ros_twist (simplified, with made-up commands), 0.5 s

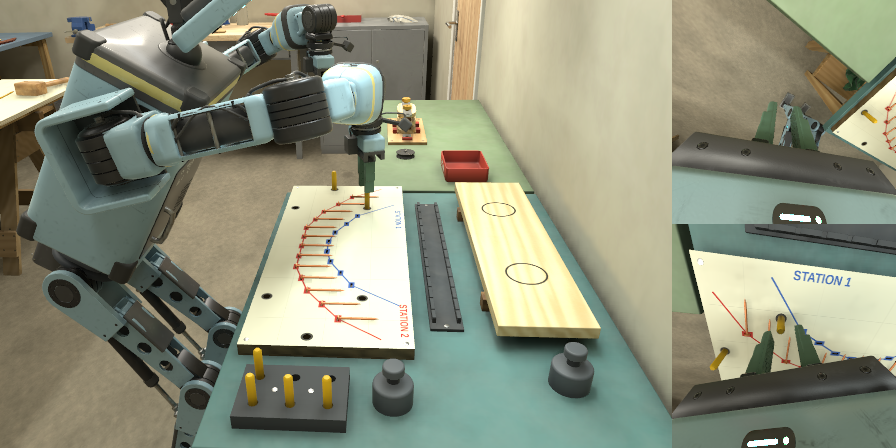R 495 20 924, 0 0 -100, 34 -94 0, 30. L 362 379 1023, -1 0 -100, 34 -94 0, 21. Base. Camera 531 -1129 1406, -8 89 -45, 100 8 -2

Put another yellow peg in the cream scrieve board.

right_twist: {linear: {x: -0.046, y: -0.196, z: 0.044}, angular: {x: 0.01, y: 0.01, z: -0.25}}
right_gripper: {position: 0.030}
left_twist: {linear: {x: 0.000, y: 0.000, z: 0.000}, angular: {x: 0.00, y: 0.00, z: 0.00}}
left_gripper: {position: 0.021}
cmd_vel: {linear: {x: 0.000, y: 0.000}, angular: {z: 0.000}}
